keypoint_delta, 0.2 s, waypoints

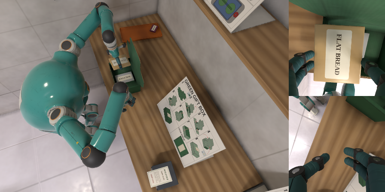R -67 970 451, 8 99 10, 64 -13 76, 29, tips 0 -23 145, 12 22 146, -12 23 147. L -147 989 788, 11 99 8, 41 2 -91, 93, tips 0 57 146, 12 -53 147, -12 -53 147. Base. Camera 1979, 3 88 47, 100 -3 0

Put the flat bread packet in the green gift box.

R500500500497501496503500503t500500500i500500500m500500499 L519506445497498512526498492t500481500i500515500m500515500 B500500500
